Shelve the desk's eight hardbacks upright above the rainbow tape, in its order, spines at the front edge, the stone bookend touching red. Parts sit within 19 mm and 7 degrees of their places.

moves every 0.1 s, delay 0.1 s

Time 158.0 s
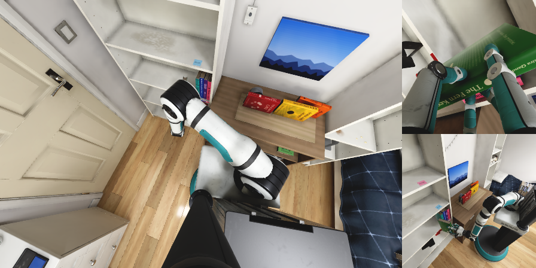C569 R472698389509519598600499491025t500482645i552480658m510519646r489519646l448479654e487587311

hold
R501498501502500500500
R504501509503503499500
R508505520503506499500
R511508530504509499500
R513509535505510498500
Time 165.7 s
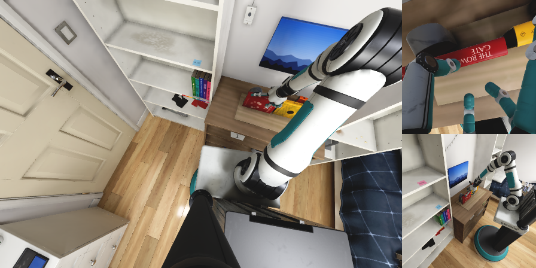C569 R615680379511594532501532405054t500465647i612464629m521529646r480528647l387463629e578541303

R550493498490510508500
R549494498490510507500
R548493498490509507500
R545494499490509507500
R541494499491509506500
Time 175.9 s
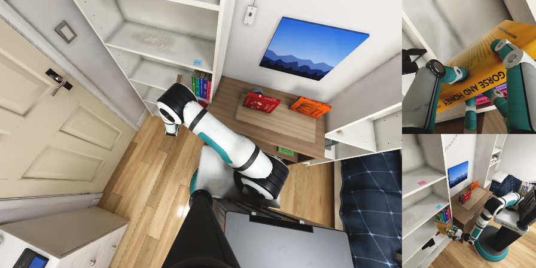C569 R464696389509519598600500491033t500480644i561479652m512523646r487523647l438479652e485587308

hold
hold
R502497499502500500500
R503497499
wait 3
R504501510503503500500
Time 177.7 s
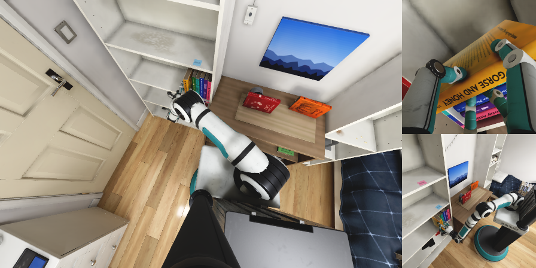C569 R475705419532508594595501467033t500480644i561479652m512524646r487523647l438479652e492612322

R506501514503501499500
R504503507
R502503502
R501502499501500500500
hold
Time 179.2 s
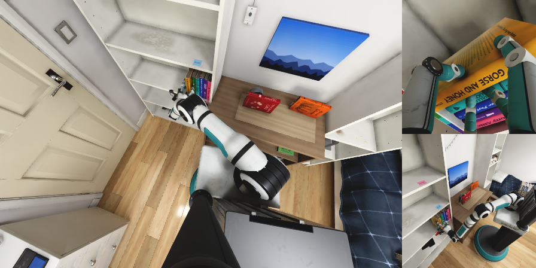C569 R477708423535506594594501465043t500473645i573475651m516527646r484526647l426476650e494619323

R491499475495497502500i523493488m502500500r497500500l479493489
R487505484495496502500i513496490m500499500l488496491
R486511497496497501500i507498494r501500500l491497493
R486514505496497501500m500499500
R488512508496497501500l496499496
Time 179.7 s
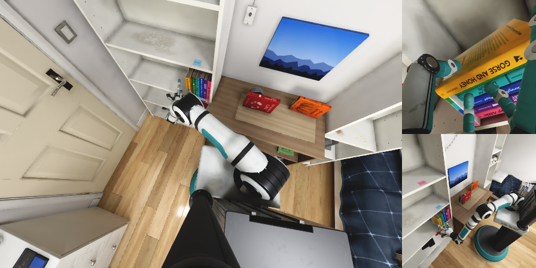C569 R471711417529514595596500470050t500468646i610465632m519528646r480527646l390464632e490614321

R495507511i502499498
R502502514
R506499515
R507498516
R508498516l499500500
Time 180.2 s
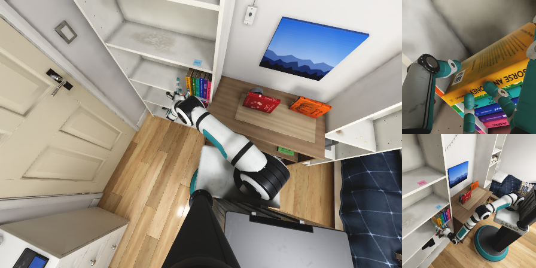C569 R469714424527517595596500472048t500468646i613463629m519525645r481527646l388464629e492619322

R506499512m501503502
R505499507
Rm501504502
Rm501505502
hold
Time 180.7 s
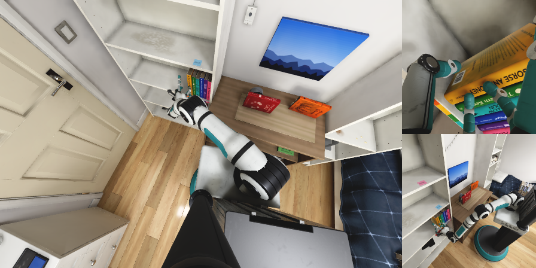C569 R471715428527517595596500472048t500468646i613463629m519525646r481527646l387464629e494621324

Rm501504502
hold
Rm502503501
hold
R501498497
R501497487500501501500m501501500
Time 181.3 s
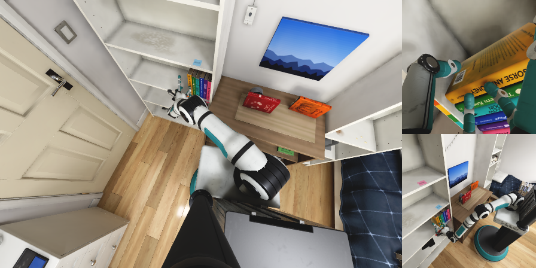C569 R471715428527517595596500473051t500468646i613463629m520528648r481527646l387464629e495621324

R502496475500502503500m500499499
R512493467499503505500m499498499
R523490464499505507500m499498499
R533487464499506509500
R538486465498507510500
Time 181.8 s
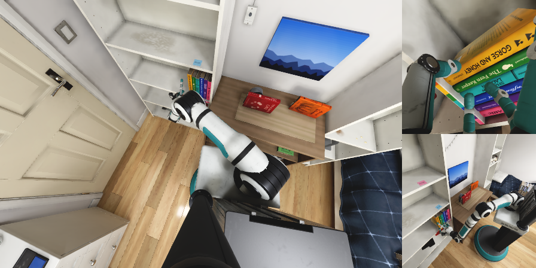C569 R476712416530520593595506469050t500468646i613463629m520528647r481527646l387464629e492610322

R542485467497507510500m500499500
R544485467497508511500
R547484469497508511500
R548484471496508511500
R551484476496508512500
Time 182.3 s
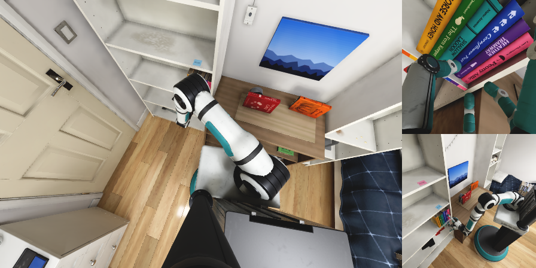C569 R498705398535531588587522457050t500468646i613463629m519527647r481527646l387464629e496588321

R552484480495508512500
R554484484495508512500
R554484487495508512500
R555484490494508512500
R555484492494508512500
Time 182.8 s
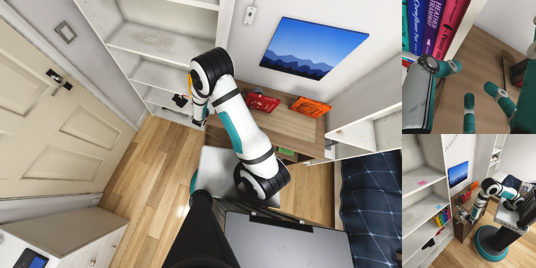C569 R525698388538547580574536443050t500468646i613463629m519527647r481527646l387464629e512568323

R556485494494508512500
R556485495494508512500
R556485495494508512500
R556485495494508512500
R556485496495508512500
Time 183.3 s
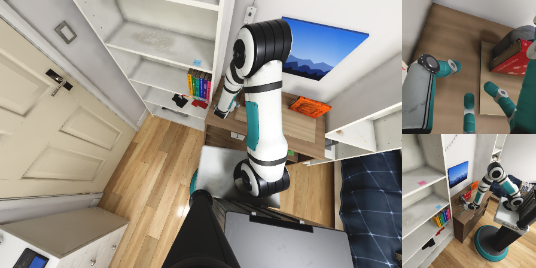C569 R555691385536564568556543429050t500468646i613463629m519527647r481527646l387464629e538551320

R555484496495508511500
R555484496494508511500
R556485496494508512500
R557486496495508512500
R556486497495508511500
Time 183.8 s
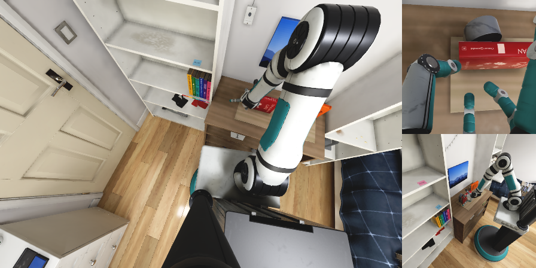C569 R584683383529578555535545418050t500468646i613463629m519527647r481527646l387464629e560540309

R556486497494508510500
R556488497494509510500
R557490498494509510500
R557492499494509509500
R558494499493510509500
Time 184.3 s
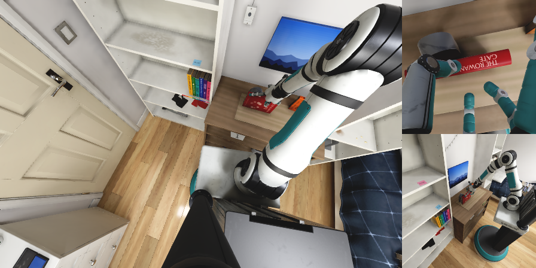C569 R613677382520588543513541410050t500468646i613463629m519527647r481527646l387464629e574539302

R558496500493510508500
R557498502493510507500
R556499503493510506500
R554500503493510506500
R552501503493510506500
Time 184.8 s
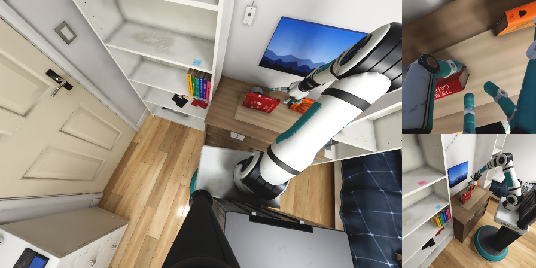C569 R644676383512595528490529405050t500468646i613463629m519527647r481527646l387464629e589548306

R549501503493510505500
R546501502494509504500
R542501502495508503500
R539500502496508503500
R536500502496508503500
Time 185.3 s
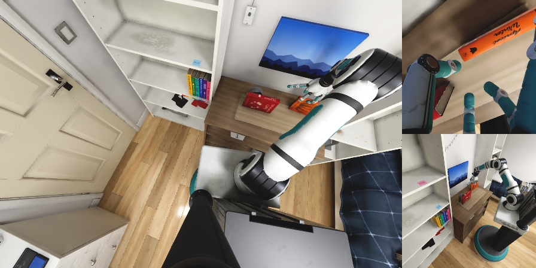C569 R669677384506599514471515405050t500468646i613463629m519527647r481527646l387464629e604564311

R532500501496507502500
R526500501497505501500
R519499500498504501500
R509499499
R502499499
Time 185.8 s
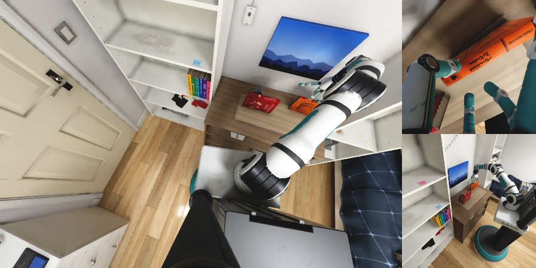C569 R685678384503600507460507409050t500468646i613463629m519527647r481527646l387464629e612582314

hold
hold
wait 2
R498499500
hold
R498499500
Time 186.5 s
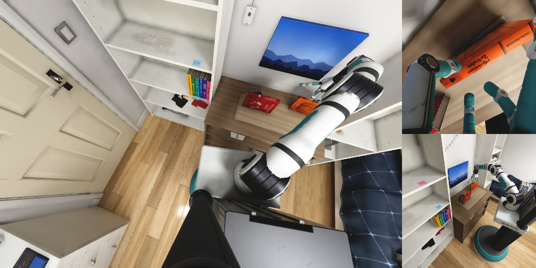C569 R686678385503600507460507409050t500468646i613463629m519527647r481527646l387464629e613583314

hold
hold
R500511498500501500500t500501500m499499500r500499500
R502523497t500505500m497496500r502496500
R508527494
R513523492t500505500m497496500r503496500
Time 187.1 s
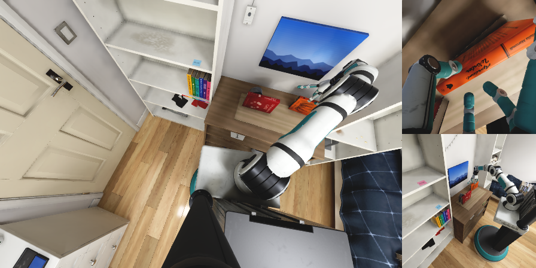C569 R687685384503600506459507409045t500470647i613463629m518525647r482525647l387464629e614586315

R514517492t500505500m497496500r503496500
R512512493t500505500m497496500r503496500
R507506495t500505500m497496500r503496500
R503502497t500505500m497496500r503496500
Rt500499500m497496500r503496500
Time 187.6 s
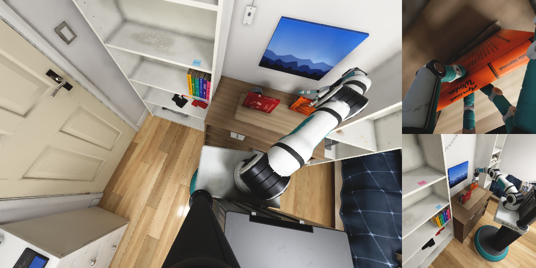C569 R693692381503600507459507409031t500478647i613463629m514519647r486519647l387464629e618595314

Rt500501500m499499500r500499500
R499500499t500512494i498501502m494492495r505492495l502500501
Rt500524487i495502504m489484489r511485490l504501504
Rt500529480i494502505m486479484r515480485l506502505
Rt500528481i494502505m487479485r513480486l506502505
Ri494502505m488478485r512479486l506502505
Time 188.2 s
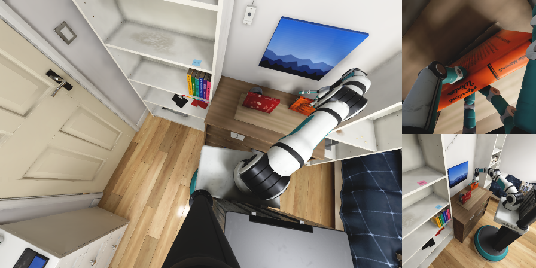C569 R693693381503600507459507409024t500480646i609465632m511517646r489517646l391465632e618596314

R499498499i494502505l506502505
Ri494502504r511479486l506502504
Ri494502504l506502504
Ri493502504l506502504
Ri493502504m489477485l506502504
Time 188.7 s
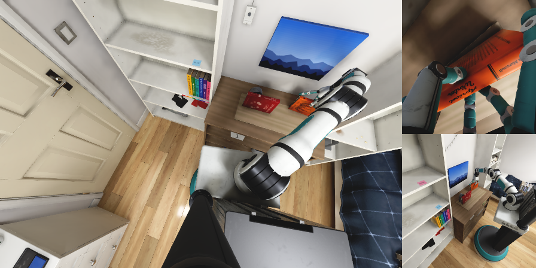C569 R693693381503600507459507409024t500481646i600468639m510517646r489517645l400468640e618596314

Ri493502504r510478486
Ri494502503
hold
hold
Ri495502501m490477485l501500500
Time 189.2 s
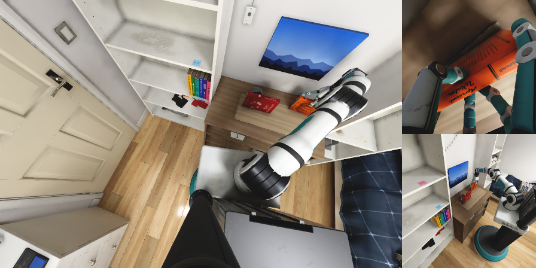C569 R693693381503600507459507409024t500481646i590471644m510517646r489517646l406470643e618596314

Ri483505506l509503504
Ri483505506l517505507
Ri483505505l517505507
Ri484505503l517506505
Ri485505503l517506504
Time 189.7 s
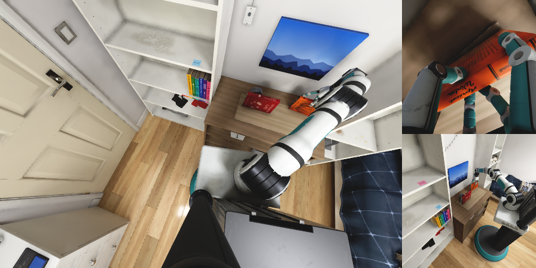C569 R693693381503600507459507409024t500481646i571477651m511517646r489517645l422474650e618596314

Ri487505502l517506503
Ri488505502l517506502
Ri487507501l517507501
Ri487508501l517508500
hold
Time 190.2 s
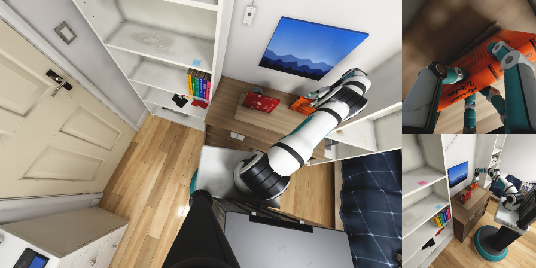C569 R693693381503600507459507409024t500481645i556480653m511518646r489518646l444479654e618596314

Ri488507500l513507500
R498496499i487509500l512510500
R496486500i489509500l510513500
R492475502502499499500i494509500l505512500
R483467504504497499500i498508500l503511500
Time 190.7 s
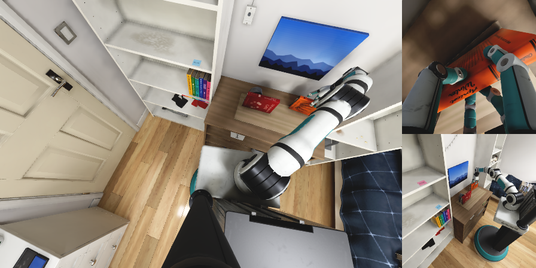C569 R692690381503600507459507409024t500482645i549481654m511518646r490519646l452481654e617594314

R473465505505495499500i499508500m489475484l502509500
R466469505505495499500t500525483i500508500r509476485l501509500
R462474505506495498500
R460477503506494498500
R458476502507494498500
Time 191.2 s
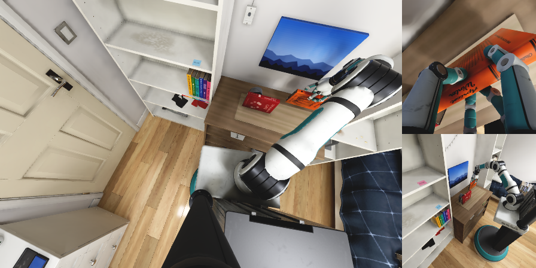C569 R677675385505598517467518407024t500482645i549480654m511519646r490519646l451481654e608570311

R454475501507494497500
R451474500507494496500
R449474500508494496500
R448475501508494496500
R448477501508494495500
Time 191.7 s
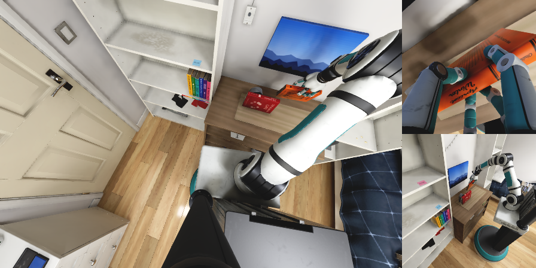C569 R652663386509595531480532408024t500482645i549480654m511519646r490519646l451481654e592548303

R447479501508493495500
R446481501508493495500
R446483500508493494500
R445487499508493493500
R445490498507493493500
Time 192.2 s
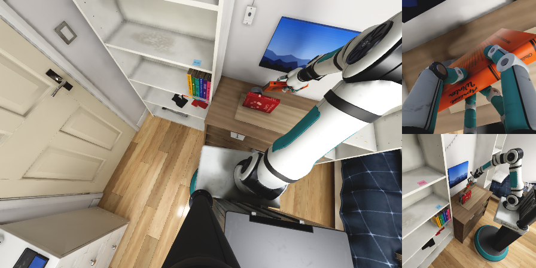C569 R623653387515588546495547412024t500482645i549480654m511519646r490519646l451481654e575534293

R445494497507492493500
R444497496507492493500
R444501495506493492500
R444504495505493491500
R444507494505493491500
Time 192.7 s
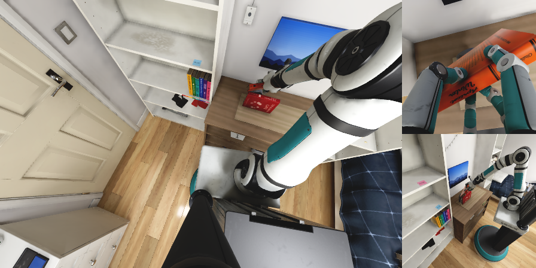C569 R594652386520579558515556418024t500482645i549480654m511519646r490519646l451481654e561528284

R445509494504493490500
R446510493504492489500
R446512491504492489500
R447513490504493490500
R447514489504493489500
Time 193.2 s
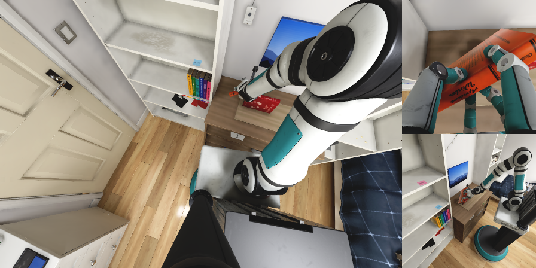C569 R565659383527570566536556426024t500482645i549480654m511519646r490519646l451482654e552528286

R448515488504492489500
R448515487504492489500
R449514486504492489500
R449514485505492489500
R449515485505492489500
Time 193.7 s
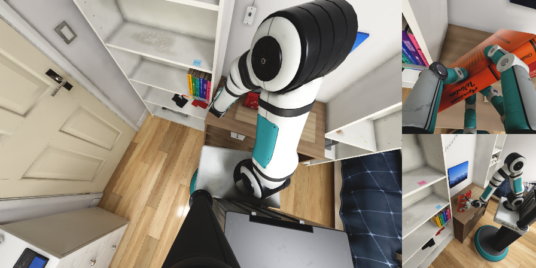C569 R537667376531560574557551436024t500482645i549481654m511519646r490519646l451481654e536534296

R449516486506492489500
R449516488506491488500
R449516491506490488500
R449517495507490487500
R449518500507489487500
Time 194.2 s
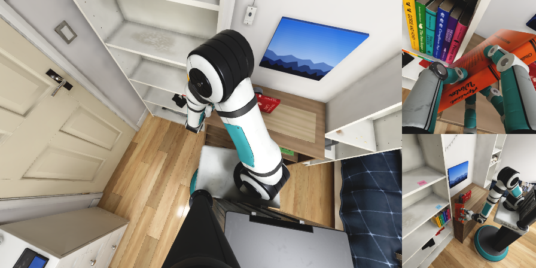C569 R509676371529545585577542451024t500482645i549481654m511519646r490519646l451481654e511547301

R450519506507489486500
R452520512507489486500
R454520517507489487500
R455520522507488487500
R457519525507488487500
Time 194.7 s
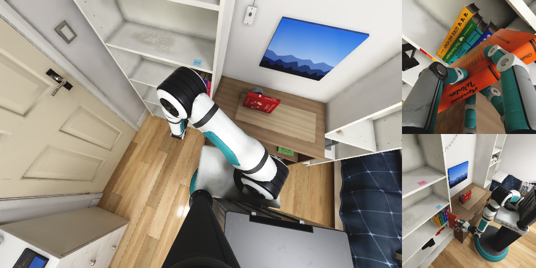C569 R483687377521527594593524472024t500482645i549481654m511519646r490519646l451481654e491568304

R459519527507489487500
R461518528507489487500
R464516527507490488500
R473511521506492491500
R483506513504494494500
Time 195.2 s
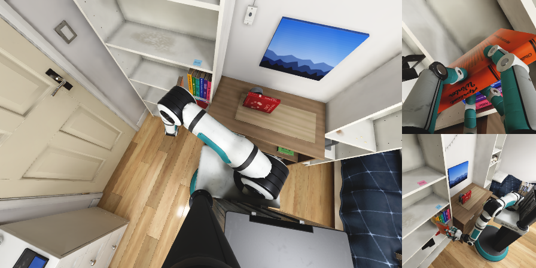C569 R461697392508513599600503492024t500482645i549481654m511519646r490519646l451481654e484591309

R492501506
hold
R501498500
hold
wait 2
R502498499
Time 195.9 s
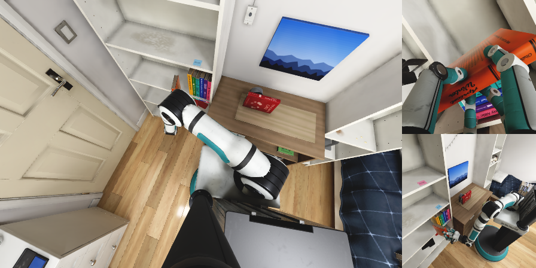C569 R457699394504511599600500496024t500482645i549481654m511519646r490519646l451481654e484596310

R503498499
R502498499502500500500
hold
R501498499
hold
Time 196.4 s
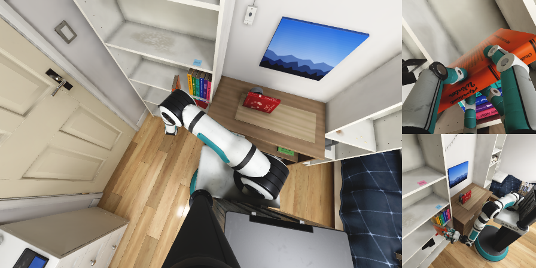C569 R458699394504510599600500496024t500482645i549481654m511519646r490519646l451481654e484597311

R503499504501501500500
R506503514502504500500
R510507524504507500500
R512510532505509500500
R514510535505509500500
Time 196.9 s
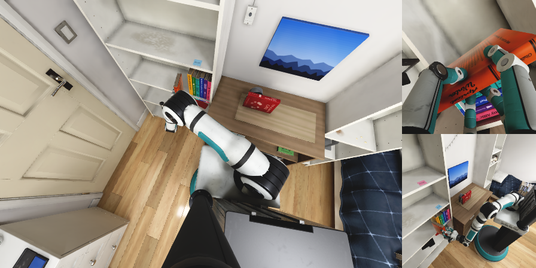C569 R461701402511507599599500489024t500482645i549481654m511519646r490519646l451481654e485601313

R514510535505509500500
R513508531504508500500
R511506525504506500500
R509503521503504499500
R509503520503503499500
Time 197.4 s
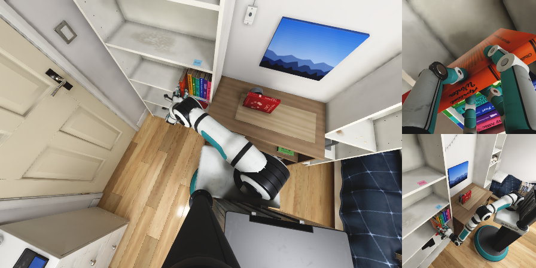C569 R468707419526501597597501474024t500482645i549481654m511519646r490519646l451481654e490618320

R508502518503502500500
R507503514502502500500
R505502509
R502503503501500499500
R501502500
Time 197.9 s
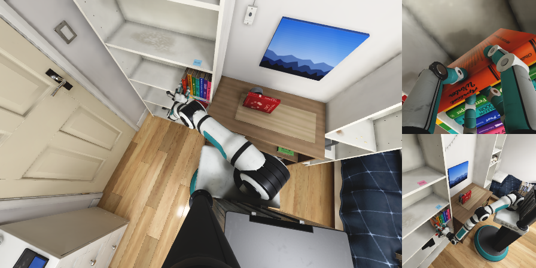C569 R471709427530499596596501470024t500482645i549481654m511519646r490519646l451481654e494628322

hold
hold
R501500498500500500500t500519488i499504500m490481489r509483490l502504500
Rt500507496i500502500m497493497r503493497l500502500
R500500497t500499500i500501500m500500499r499500500l499500500
Ri500501500m500500499r499500500l500501500
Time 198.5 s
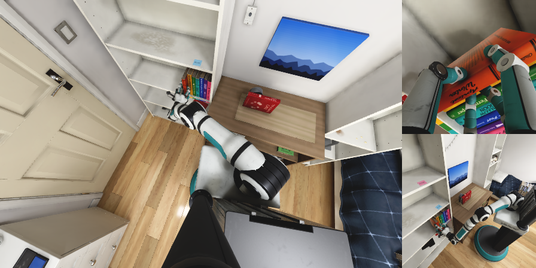C569 R471710427529498596596501471026t500481646i550480654m511520647r490520647l451481654e494630322

Rt500499500r499500500l500501500
R500499497m500500499
R498499493499500501500t500496500i519496498m502501500r497501500l483496499
R496498487497500501500t500491500i546488488m506503500r493504499l456489489
R494497479495499501500t500489501i553486481m508506500r490507499l449487483
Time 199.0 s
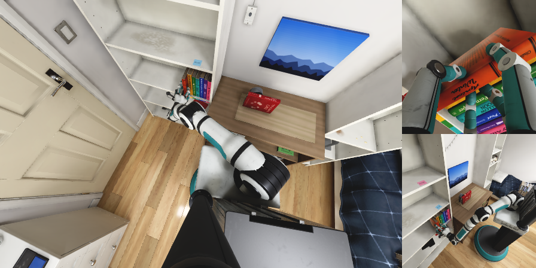C569 R470710425529500596596501471033t500478646i560478654m513522647r487522647l442479654e494629321

R491498475493499502500t500491501i533491486m505505500r493505500l461489482
R487502484492500503500i520494486r497503500l482495490
R482506497492499502500i510497492m501501500l487496491
R485508507493499502500i509497492r501500500l490497492
R489507511494500502500i506498495
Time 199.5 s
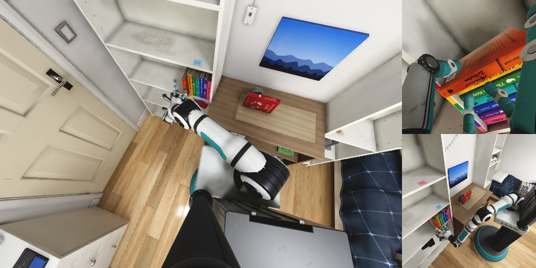C569 R463713419527513595596500472050t500467647i608465634m519527647r480527646l393465635e489621319

R497502514l496499496
R503499515
R507499515
R507498515500499500500
R506498514
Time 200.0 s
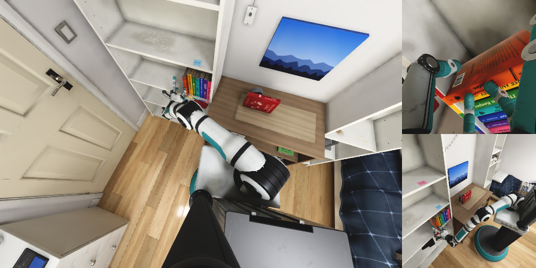C569 R462714427528517595596500472050t500467647i612463629m519526646r481527646l388464630e491625320

R505499511
R504499506
hold
hold
hold
R499497488500501501500t500503500m498498501r501498501
